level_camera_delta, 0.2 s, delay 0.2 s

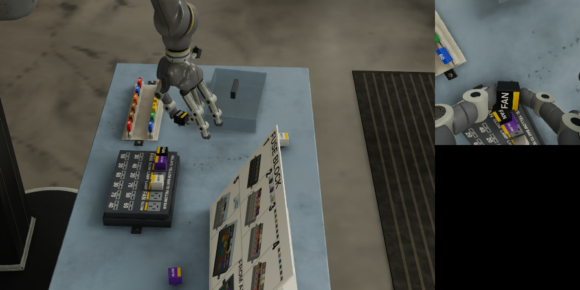R -98 1042 1377, 0 100 0, 85 0 -52, 21, tips 0 -23 175, 30 95 176, 0 22 177, -30 95 177. Camera 2027, 0 64 77, 100 0 0

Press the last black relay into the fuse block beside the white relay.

R494500477500533500485t500522491i500500500m500467485r500500500
